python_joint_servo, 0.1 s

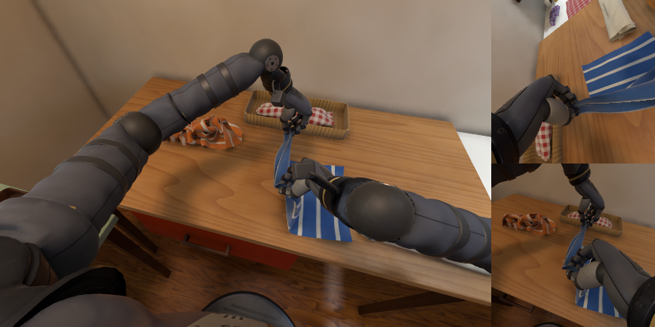R joints 57 36 -69 143 32 -88 102, 384 0 1001, 0 50 -87, 100 1 1, 1, tips 17 42 122, 20 59 125, 4 58 125, -13 54 122, -27 55 109. L joints 69 19 -59 80 74 -79 -20, 587 12 987, -1 11 -99, -32 94 10, 0, tips 15 -41 123, 20 -57 125, 4 -56 125, -12 -51 122, -28 -53 110. Torso joints 703. Base. Head 15 52. Camera 123 19 1407, 60 16 -79, 26 -97 0
right.servo_j([0.993, 0.621, -1.208, 2.496, 0.557, -1.534, 1.775])
right.gripper.move(0.001)
right.move_thumb(0.017, 0.042, 0.122)
right.move_index(0.020, 0.059, 0.125)
right.move_middle(0.004, 0.058, 0.125)
right.move_ring(-0.013, 0.054, 0.122)
right.move_little(-0.027, 0.055, 0.109)
left.servo_j([1.206, 0.330, -1.024, 1.399, 1.293, -1.378, -0.346])
left.gripper.move(0.000)
left.move_thumb(0.015, -0.041, 0.123)
left.move_index(0.020, -0.057, 0.125)
left.move_middle(0.004, -0.056, 0.125)
left.move_ring(-0.012, -0.051, 0.122)
left.move_little(-0.028, -0.053, 0.110)
torso.move(0.703)
base.move(0.000, 0.000, 0.000)
head.move(0.261, 0.907)

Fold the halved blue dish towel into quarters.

right.servo_j([0.981, 0.638, -1.206, 2.501, 0.553, -1.515, 1.774])
right.gripper.move(0.000)
right.move_thumb(0.018, 0.062, 0.112)
right.move_index(0.020, 0.043, 0.119)
right.move_middle(0.004, 0.051, 0.122)
right.move_ring(-0.013, 0.053, 0.121)
left.servo_j([1.205, 0.324, -1.026, 1.393, 1.290, -1.375, -0.345])
left.move_thumb(0.019, -0.066, 0.111)
left.move_index(0.020, -0.042, 0.119)
left.move_middle(0.005, -0.049, 0.122)
